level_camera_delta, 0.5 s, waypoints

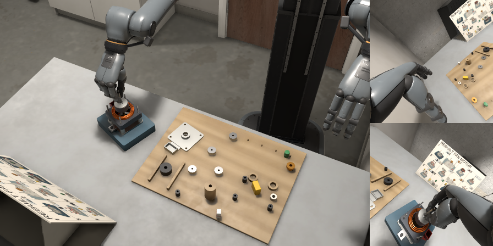R -228 894 849, 4 100 -4, -46 -1 -89, 0, tips 17 38 123, 24 55 124, 6 45 64, -14 43 56. L 332 722 625, 0 100 0, 56 0 83, 96, tips 17 13 122, 29 -106 123, 6 -107 125, -18 -107 121. Base. Camera 1038, -3 77 64, 100 3 0

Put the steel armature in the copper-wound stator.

R502511500500500503500t505514495i499487494m500500500r500500500 L501500500500500500500 B500500500
